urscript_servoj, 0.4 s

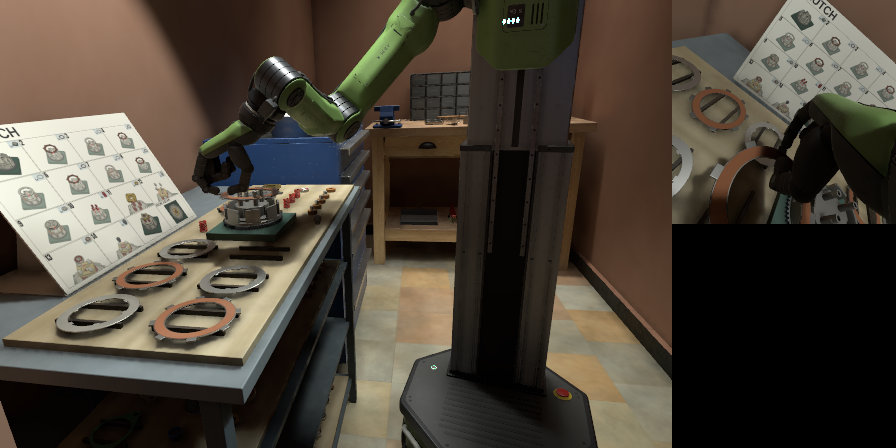R joints 13 38 100 -98 69, 484 -474 942, 2 -6 -100, 30 -95 7, 6, tips 18 31 107, 20 60 109, 6 45 65, -10 42 57. Torso joints 762. Base. Camera 1083 10 1121, -87 -39 -31, -39 92 -5
servoj([0.2220, 0.6706, 1.7493, -1.7181, 1.1965])
rq_move(239)
set_thumb([0.018, 0.031, 0.107])
set_index([0.020, 0.060, 0.109])
set_middle([0.006, 0.045, 0.065])
set_ring([-0.010, 0.042, 0.057])
set_torso([0.762])
set_base([0.000, 0.000, 0.0000])

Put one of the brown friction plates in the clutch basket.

servoj([0.2211, 0.6704, 1.7504, -1.7175, 1.1974])
rq_move(255)
set_thumb([0.018, 0.043, 0.101])
set_index([0.021, 0.048, 0.102])
set_middle([0.006, 0.045, 0.063])
set_ring([-0.010, 0.043, 0.056])
set_base([-0.023, 0.001, -0.1178])
